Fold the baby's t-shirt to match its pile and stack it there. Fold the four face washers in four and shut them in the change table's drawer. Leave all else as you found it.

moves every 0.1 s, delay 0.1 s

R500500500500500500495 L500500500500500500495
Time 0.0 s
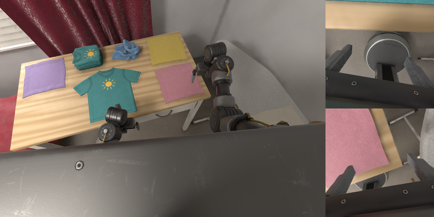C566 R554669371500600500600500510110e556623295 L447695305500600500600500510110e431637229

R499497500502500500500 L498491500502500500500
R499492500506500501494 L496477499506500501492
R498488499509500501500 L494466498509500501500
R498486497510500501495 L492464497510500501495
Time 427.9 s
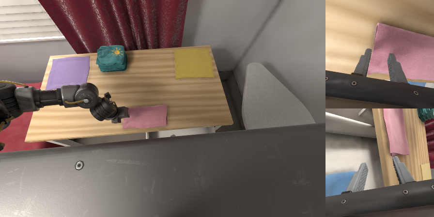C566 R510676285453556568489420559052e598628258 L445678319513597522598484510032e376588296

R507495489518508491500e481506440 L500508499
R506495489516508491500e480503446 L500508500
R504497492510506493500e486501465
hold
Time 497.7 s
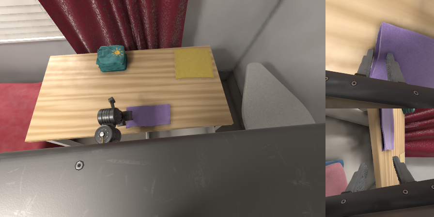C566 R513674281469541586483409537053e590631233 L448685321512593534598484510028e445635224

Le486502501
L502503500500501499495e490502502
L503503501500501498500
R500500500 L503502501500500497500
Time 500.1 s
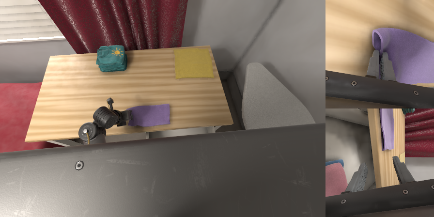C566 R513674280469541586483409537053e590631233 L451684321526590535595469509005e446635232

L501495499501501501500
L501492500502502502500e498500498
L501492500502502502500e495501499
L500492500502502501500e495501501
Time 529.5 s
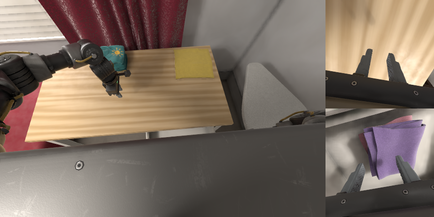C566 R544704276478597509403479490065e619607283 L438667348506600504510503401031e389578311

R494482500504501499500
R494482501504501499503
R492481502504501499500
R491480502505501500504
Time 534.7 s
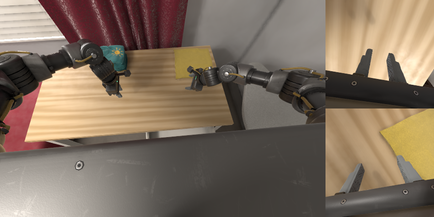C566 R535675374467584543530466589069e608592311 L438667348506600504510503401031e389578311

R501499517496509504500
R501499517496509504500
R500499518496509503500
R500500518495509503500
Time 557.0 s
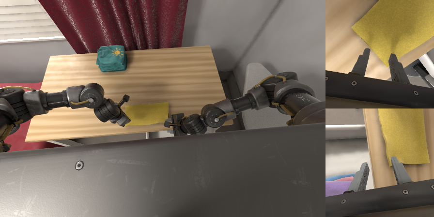C566 R503678305453584526484463592047e597600313 L447678318510597522571509430040e380593294

R503500488509498505500 L498500506500480494500
R503499488509499505500 L499499506500480494500
R504499487510500504500 L499500505500480494500
R504499487511500504500e503523468 L499500505501480494500
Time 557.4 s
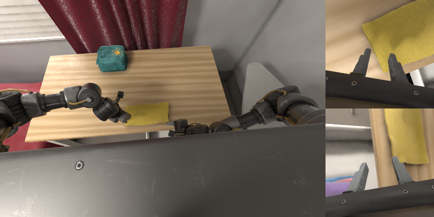C566 R505678300447578533485452586050e602606302 L447678320511596525588502452037e378595292

R504499487513501503500e499525465 L499500504501481494500
R504499487514502502500 L499499503500481494497
R504499487514503500500 L499500503500481494500
R504498487515504499503e494526451 L500500502500480494500
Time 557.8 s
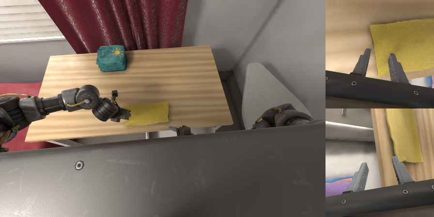C566 R507677295444569546487438578050e603616289 L446678322512595528597494478037e377597288

R504497487516505498500e493526445 L500500501500480494500
R505497486516505497500e492523442 L500500501500482495500
R505497485516506496500e490520442 L500501500500488497500
R505497486516507495500e487516442 L500502500
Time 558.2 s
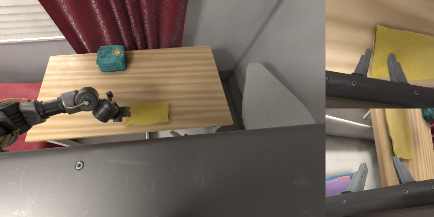C566 R509676290449560562489424564053e600625269 L446678323511594531599486505034e376599286

R506497486515507493500e484513444 L500505500500499499497
R505496485515507492500e482510446 L499507500
R505495485515508492500e480507446 L500508500
R505495486515508492500e481503448 L500507500
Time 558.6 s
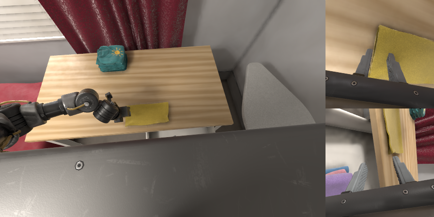C566 R511675284460549577487413548053e595630247 L446679323511594532598485510031e376600284

R504497490510505494500e487500465 L500505500
hold
hold
hold
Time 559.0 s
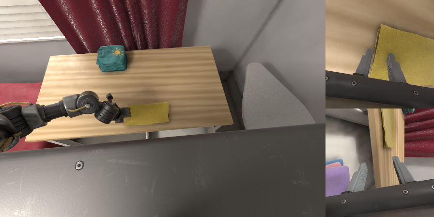C566 R513674281469541586482409537053e590631233 L446682323511594532598485510031e377601284

hold
L500502499
L500505499
L500507499
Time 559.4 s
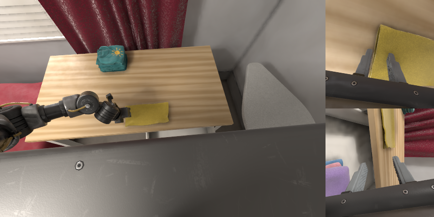C566 R513674280469541586482409537053e590631233 L446682323511594532598485510031e376601283

L501507500
L500507500e501500501
L500506501
hold
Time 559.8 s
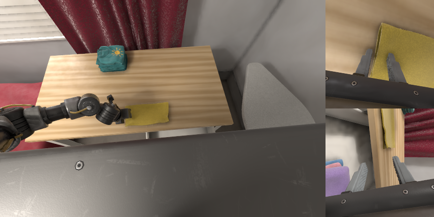C566 R513674280469541586483409537053e590631233 L446685323511594532598485510031e377602283

L500502500500500500496
L501502500500500499500
L502502501500500498492
L503502501501500497500
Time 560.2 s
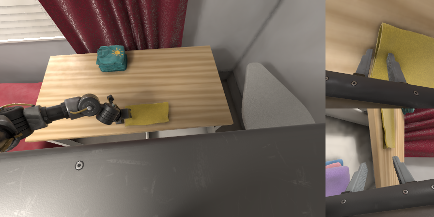C566 R513674281469541586483409537053e590631233 L446685323512594532598484510027e377602283

L503502500501500497495
L503502500500500496500
L503502501500500495495
L504502500500500494500
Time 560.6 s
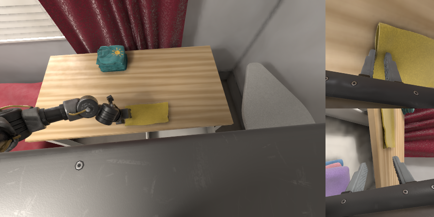C566 R513674281469541586483409537053e590631233 L447685323516593533598480510020e375602282

L503502500501500493495
L504502500501500493500
L502502501501500494496
L503502501
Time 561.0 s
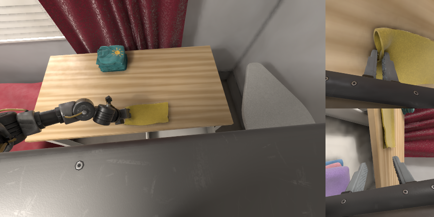C566 R513674281469541586483409537053e590631233 L448685323524591534595472509012e372602278

L503502501
L504502500
L505501500
hold
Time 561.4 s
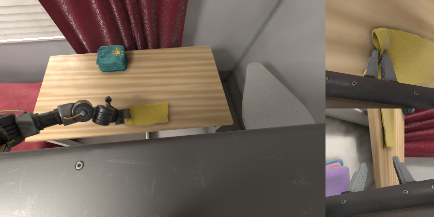C566 R513674280469541586483409537053e590631233 L449685323527590534595469509008e372602277

L502501500
L501498500501501501500
L502494500502501501500
L502491500503501502500
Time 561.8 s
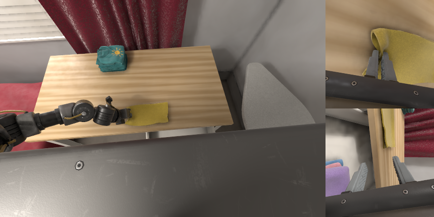C566 R513674280469541586483409537053e590631233 L450684323526590535595469509007e372602277

L501491501504501502500
L502491501504501502500
L501491500504501502500
L502490500504501502500
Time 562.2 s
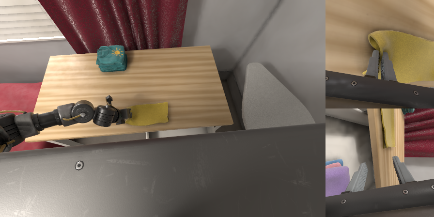C566 R513674280469541586483409537053e590631233 L450681323525589538596471506007e372602277

L501492500504501502500
L501495500
hold
hold
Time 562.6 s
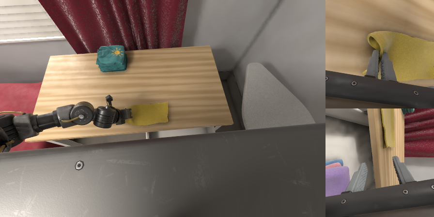C566 R513674280469541586483409537053e590631233 L451678323523588542596473503007e371602276

hold
Le500503496
Le502512485
Le505520475
Le508524470
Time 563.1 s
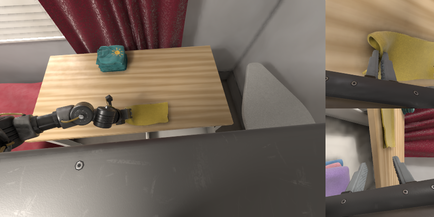C566 R513674280469541586483409537053e590631233 L451678323523588542596473503007e372603274

L500499500e510525469
Le513525469
Le516524470
Le519523470
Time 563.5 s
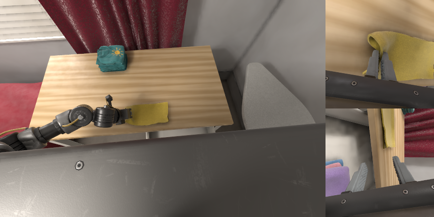C566 R513674280469541586483409537053e590631233 L451677323523588542596473503007e376613262

Le522523470
Le525523470
Le529523471
Le532521472
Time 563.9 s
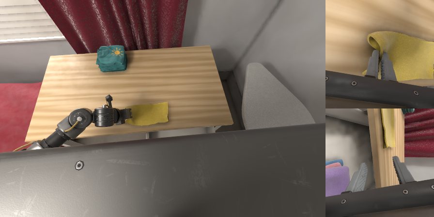C566 R513674280469541586482409537053e590631233 L451678323523588542596473503007e384622250

Le536520473
Le539518474
Le542517476
Le544515479
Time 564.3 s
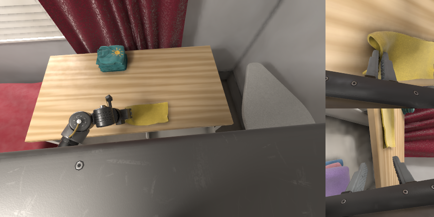C566 R513674280469541586483409537053e590631233 L451678323523588542596473503007e398630240

Le546513482
Le535508487
hold
hold
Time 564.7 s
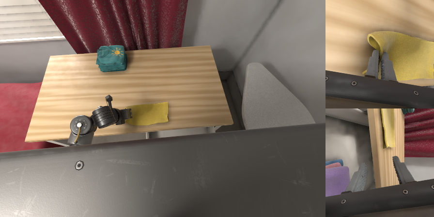C566 R513674280469541586483409537053e590631233 L451678323524588542596473503007e415635233

hold
L503494501500499503500
L507487501500498506500
L511484501500498508500
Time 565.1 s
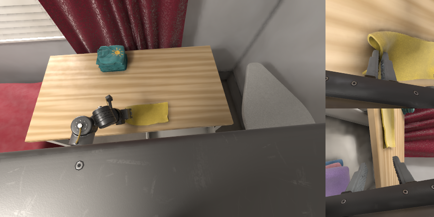C566 R513674280469541586482409537053e590631233 L451677323522588542597474504007e416635233

L512485501500498509500
L513486502500498508500
L513488502500498508500
L514489501500498508500
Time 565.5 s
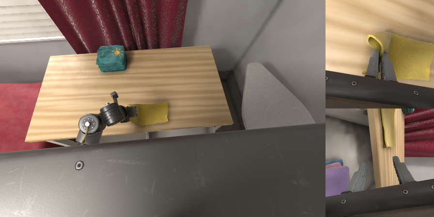C566 R513674280469541586483409537053e590631233 L456671324510590543599485506007e418636236

L515489501500498508500
L518489502499499508500
L520489502499499508500
L521491502499498508500
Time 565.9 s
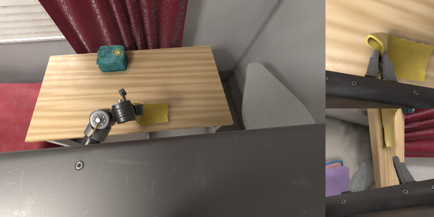C566 R513674280469541586482409537053e590631233 L462666324499590543600497509007e417635246

L521492502499498508500
L521494502499498507500
L521496502499499507495
L520499502499499507500
